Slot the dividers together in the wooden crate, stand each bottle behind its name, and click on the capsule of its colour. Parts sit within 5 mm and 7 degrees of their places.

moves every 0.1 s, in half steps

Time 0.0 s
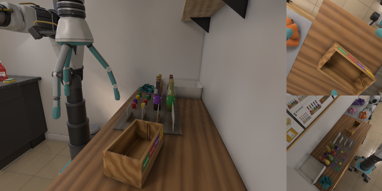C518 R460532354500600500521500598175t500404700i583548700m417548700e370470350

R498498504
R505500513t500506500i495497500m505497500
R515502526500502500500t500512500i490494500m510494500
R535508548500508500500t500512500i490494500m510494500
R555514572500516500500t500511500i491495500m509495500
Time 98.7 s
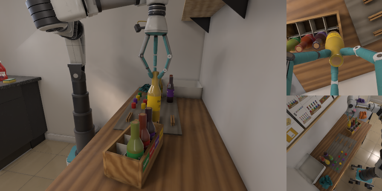C518 R513523400500600500589500545020t500487698i516510699m485510699e423470397

R495506502501500498500m536483483
R493520501502500496500
R491530500503500495500
R491532500503500495500
R493528501
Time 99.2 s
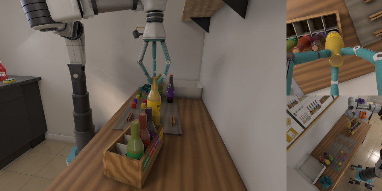C518 R513529400502600501589497545020t500487698i516510699m485510699e420470396

R496526503
R496526503
R496532503
R496540503i462483481m536483483
R496550503
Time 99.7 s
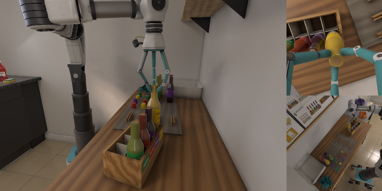C518 R513537400502600502589497545020t500487698i516511699m485510699e419471396

R496558503
R496562503
R496562503
R496556503
R496544503
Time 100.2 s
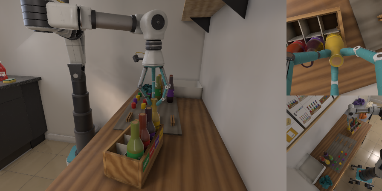C518 R513550400502600502589497545020t500487698i516511699m485510699e418472396

R496530503m536484483
R496512503
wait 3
R498498504t500517494i471486487m528488488
Rt500506498i490495497m510496497
Rt500499500i501500500m499500500
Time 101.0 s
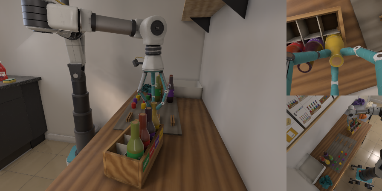C518 R513554400503600502589497545021t500487698i516511699m485510699e418472396

Rt500499500i501501500m499500500
Rt500498500i501501500m499501500
R497494501t500498500i501501500m499501500
R497478501t500493500i504503500m496503500
R496460503t500485500i509505500m491505500
R496444503t500485501i509504500m491505500
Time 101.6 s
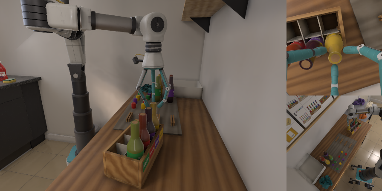C518 R513551400503600502589497545044t500472699i524516700m476515699e418472396

R496438507t500491501m494502500
R499450524i502500500
R505466547m499500500
R509480581
R512484609
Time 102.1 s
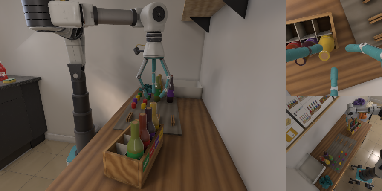C518 R514543409503600502589497545052t500467700i528516700m472516699e420472396

R515484626500502500500
R515484635
R514484637499504502500
R514486637e563510522
R514486637e567504527
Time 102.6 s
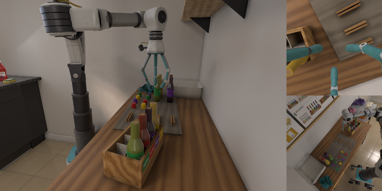C518 R518540438502600501590498543052t500467700i528516700m472516699e431475400

R514486637502502501500e571508533
R514486637502504501500e572510536
R514486637
R516484638500504500500
R513484639
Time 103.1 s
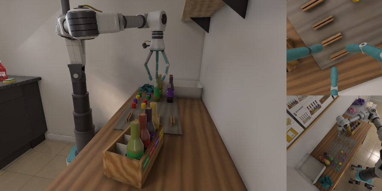C518 R522538467502600501591498541052t500467700i528516700m472516699e447477409

R511482638499504502500
R510480637
R511480635500504500500
R512482636
R512484636500504500500e574500584
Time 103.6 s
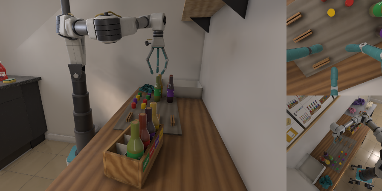C518 R525534496501600500592499539052t500467700i528516700m472516699e466479425

R513486639e571496590
R513490639
R514496637500502500500
R514500637500504500500
R513508634
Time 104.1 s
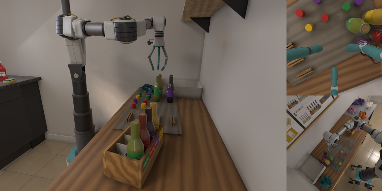C518 R529533526500600500593500537052t500467700i528516700m472516699e481479447

R511518629
R511528617
R508538587e520516568
R504538554e510512538
R502528523501502498500e504508515
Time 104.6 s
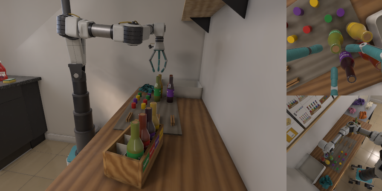C518 R531541546500600500593500536052t500467700i528516700m472516699e488481466

R498512508e499510502
Re499504497
hold
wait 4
R497498501
R497500501
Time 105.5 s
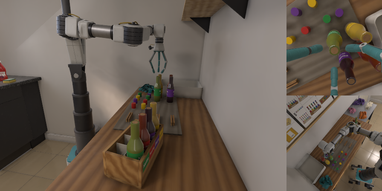C518 R531542546500600500593500536052t500467700i528516700m472516699e488482466

hold
hold
hold
R497512501t500503500i497498500m502499500
R497528501t500505500i495497500m504497500
R496546503t500505500
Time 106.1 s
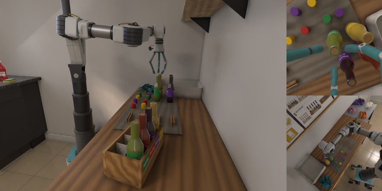C518 R531543546500600500593500536049t500469700i526515700m473516699e488483466

R496554503t500505500i495497500m504498500
R496550503t500505500i495497500m504498500
R499540502t500505500i495497500m504498500
R497524501t500505500i495497500m504498500
Rt500505500i495497500m504498500
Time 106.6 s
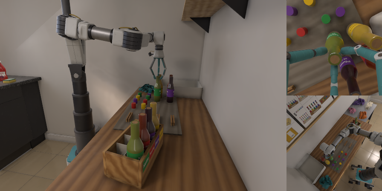C518 R531554546500600500593500536031t500479700i518510700m480511699e487489466

Rt500505500i495497500m504498500
Rt500505500i500500499m504498500
Rt500501500m504498500
Rt500505498i491495497m506496498
Rt500513495i479488493m515490494
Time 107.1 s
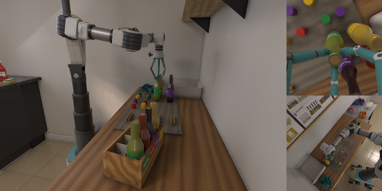C518 R531554546500600500593500536023t500483699i516509699m484509700e487489466

Rt500520493i472484489m523486490
Ri474484489
Rt500519493m523487490
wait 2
R496482503
R496468500
R495460488t500520493i473483488m525487489
R488462470t500522492i470481486m529485487
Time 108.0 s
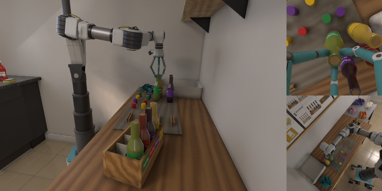C518 R531551545500600500593500536021t500484699i515509699m485509699e487487465

R480464438t500525490i467479484m532483485
R472466412t500526490i465478483m533482484
R466464389499502502500e462480398
R463466378499504502500
R462464376
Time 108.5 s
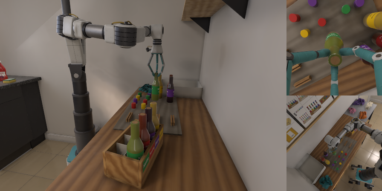C518 R525544523500600500594500534021t500485699i515509699m485509699e481484447

R462466376499504502500
R462466376499504502500
R462466376499504502500
R460466375500504500500
R460466375498506499500
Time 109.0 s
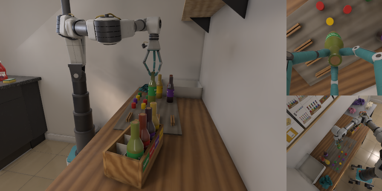C518 R517538496500600501595499531021t500485699i515509699m485509699e466481424

R460466375
R462466376497506501500
R462466376499504502500
R462466376499506502500
R459466377
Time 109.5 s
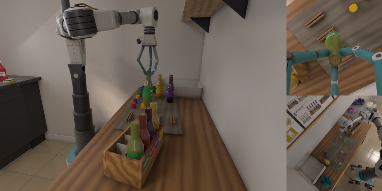C518 R510532468500600500596500528021t500485699i515509699m485509699e446476408

R459466377499506502500
R459466377t500525490i465478482m534482483
R462466376498506499500
R464466377498506499500
R464466375
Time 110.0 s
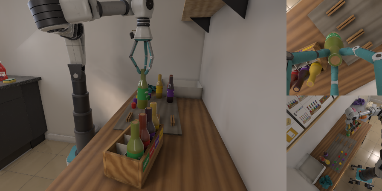C518 R502526443500600500597500524021t500485698i515509699m486509699e424471398

R464468375499506502500
R465468373
R463470374500506500500e428488486
R464470372498504499500e434492489
R464472372498504499500e441496493
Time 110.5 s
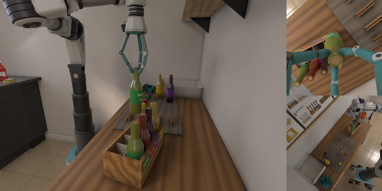C518 R495520412500600501598500520021t500485698i515509699m486509699e408468394

R465474373498504499500
R464478375498506499500
R463480374
R464484372497504501500
R464488372497504501500
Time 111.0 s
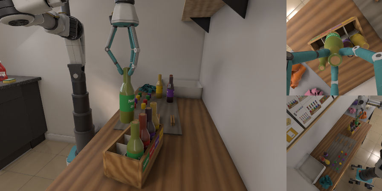C518 R487517384500600501599500517021t500485698i515509699m486509699e398466393

R467500378
R467510392
R475522420498502499500
R482526451e496506500
R490518479
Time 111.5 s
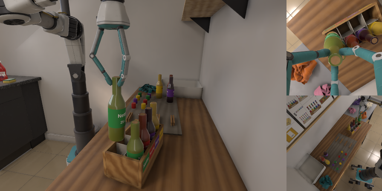C518 R483521365500600501599500516021t500485698i515509699m486509699e396466393

hold
hold
R498494504
hold
Rt501524491i465479483
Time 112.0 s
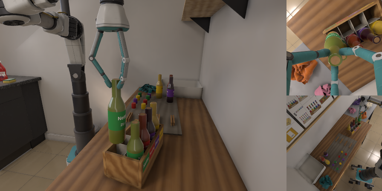C518 R482523364500600500599500515021t500485698i515509699m486509699e395466393

hold
hold
R497492505
hold
R497492505
hold
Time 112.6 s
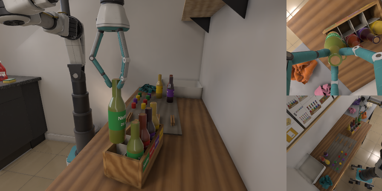C518 R483523364500600500599500515021t500485698i515509699m486509699e395466393

hold
Rt501524491i464479482
hold
R496502503501500498500
R495518502504500497500
R494532504
R495540502504500497500
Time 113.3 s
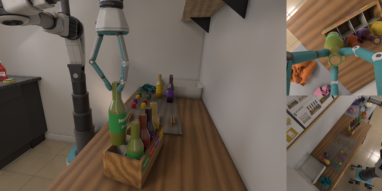C518 R482526364501600501599499515021t500485698i515509699m486509699e394466393

R496540504
R498538504
R498540504
R496548503
R496556503
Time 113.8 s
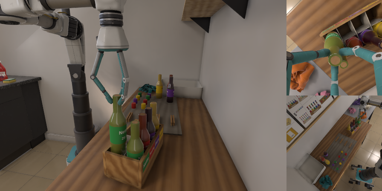C518 R483537364502600503599498515021t500485698i515509699m486509699e393466393

R496562504
R496562503
R496562503
R496554503
R496540503
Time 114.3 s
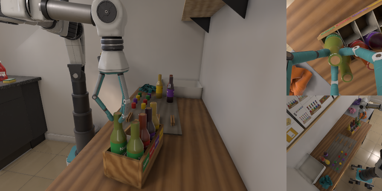C518 R482551364501600503599498515021t500485698i515509699m486509699e394466393

R496522503t501524491i464480482e509508500
Rt501524491e507512499
Rt501523491
R497496505t501523491
Rt501523491
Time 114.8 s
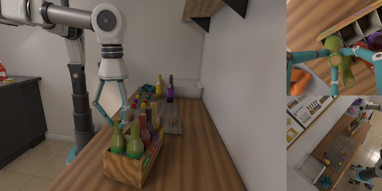C518 R482555364502600502599498515021t500485698i515509699m486509699e394467393

Rt501523492
R498498504t501518494i472484487m526486488
Rt500506498i490494497m509495497
R496496503t500499500i501500500m499500500
Rt500499500i501501500m499501500
Rt500499500i501501500m499501500
Rt500498500i501501500m499501500
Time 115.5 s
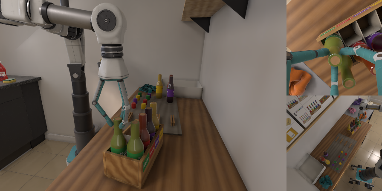C518 R482554364502600502599498515026t500482699i517511700m483511699e394467393

R498494504t500494500i505503500m496502500
R498480504t500488501i510505500m490506500
R499462502t500489501i510505500m490505500
R499444502t500493500
R499438506t500497500
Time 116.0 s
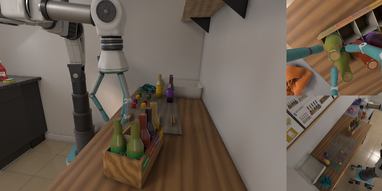C518 R482550364502600502599498515051t500469700i528516700m472516699e393467393

R504450522
R514468543
R528480574500498500500
R538484598
R545486616500496500500
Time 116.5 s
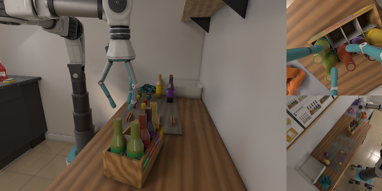C518 R488542377502600502599498516052t500468700i528517700m472516699e394466393

R547488624499496502500
R551488626499494502500
R551488626
R551488626500494500500
R548488627
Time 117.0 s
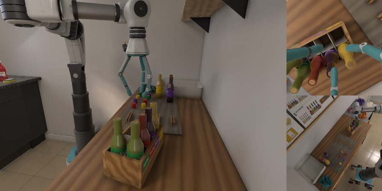C518 R499540404501600501598499520052t500468700i528517700m472516699e405468394

R548488627500494500500
R548486627501494498500
R548488627500494500500
R548488627500494500500
R551488626502494501500
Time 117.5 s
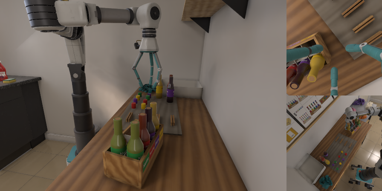C518 R510538431501600501597499524052t500468700i528517700m472516699e422472397

R551488626500492500500
R549488625e593512538
R548488627500494500500e593506542
R548486627500494500500e592504548
R548486627500492500500
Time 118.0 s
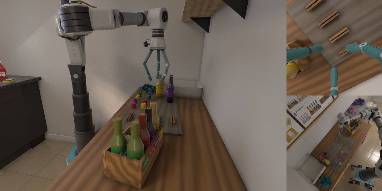C518 R522536458500600501596499529052t500468700i528517700m472516699e443474406

R549484625500492500500
R548484627
R548484627500494500500
R546486626500494500500
R546488626500494500500
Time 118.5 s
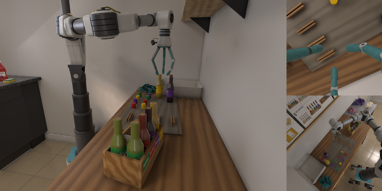C518 R533534485500600501594500534052t500468700i528517700m472516699e464476422

R546488626501494498500
R548490627499494497500
R548492627499494497500e568492601
R548496627498494499500
R548498627
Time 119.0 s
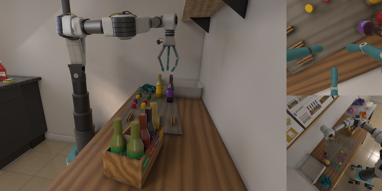C518 R543532509500600500593500537052t500468700i528517700m472516699e480475444

R546504626501496498500
R547510624501496498500
R544520618501496498500
R538532606501496498500
R526540578
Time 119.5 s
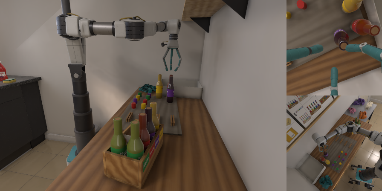C518 R554537537499600500592501540052t500468700i528517700m472516699e490476470

R517540547
R505526521
hold
hold
hold
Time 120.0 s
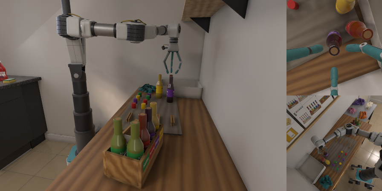C518 R556542541500600500591500540052t500468700i528517700m472516699e490478476

hold
hold
R497498501
R496500500
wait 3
R497512501t500503500i497498500m502499500
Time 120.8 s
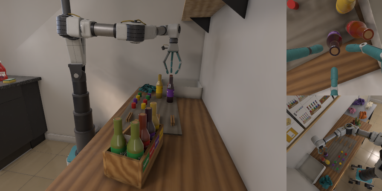C518 R556542541500600500591500540052t500468700i528517700m472516699e490478476

R497526501t500505500i495497500m504498500e501510503
R497546501t500505500e499518502
R499554502t500505500i495497500m504498500e500522504
R499550502t500505500i495497500m504497500
R496540503t500505500i495497500m504497500
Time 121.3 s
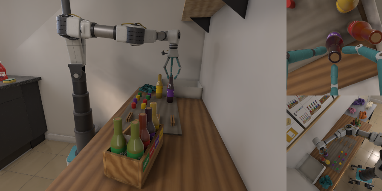C518 R556552541500600500591500540035t500477700i520512700m478513699e490482476

R496522503t500505500i495497500m504498500
Rt500505500i495497500m504498500
Rt500505500i495497500m504498500
Rt500505500i499499499m504498500
R497498501t500501500i500500499m504498500
Rt500506498i491495497m506496498
Rt500515494i478487492m518489493
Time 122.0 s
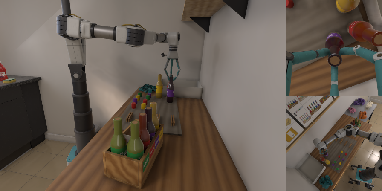C518 R556554541500600500591500540023t500483699i516509699m484510699e490484476

Rt500520492i472484488m523486489
Ri474485489
Rm523486490
Rt500518494
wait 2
R497482501
R496468498
R492460489t500519493i473484488m525485489
R482460473t500522492i470482486m529484487
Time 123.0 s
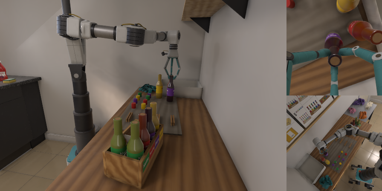C518 R556551540500600500591500540021t500485699i514509699m484509699e490482475

R470460445t500524490i467480484m532482485
R461460418500502500500t500526490i465480483m533481484
R451458397
R445458387499504502500t500525490e461486386
R444458385499504502500e455480388
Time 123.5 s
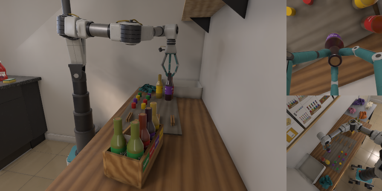C518 R549545525501600501592499540021t500485698i514509699m485510699e485480455

R444458385499506502500
R443458386499506502500
R443458386
R444456385499504502500
R444458385499506502500
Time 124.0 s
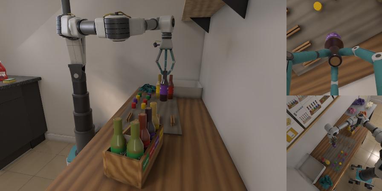C518 R536536497500600501593499536021t500485698i514509699m484510699e472477432

R444456385499506502500
R443458386497506501500
R443454386497506501500e420476424
R443454386499506502500
R443452386500506500500
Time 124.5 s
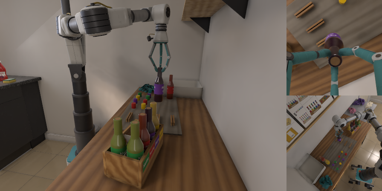C518 R525528471500600500595500532021t500485698i514509699m484510699e455473414

R446454385500506500500
R446458385499506502500m534480483
R449462383499506502500
R450468381499506502500
R451470379498506499500
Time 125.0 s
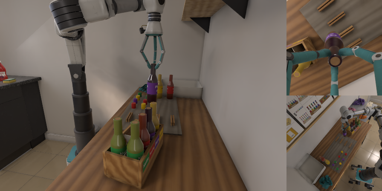C518 R515521448500600501596500528020t500485698i514509699m485510699e436470402

R449474378498506499500
R449476378
R449478378499506502500
R449482378
R449488378499504502500
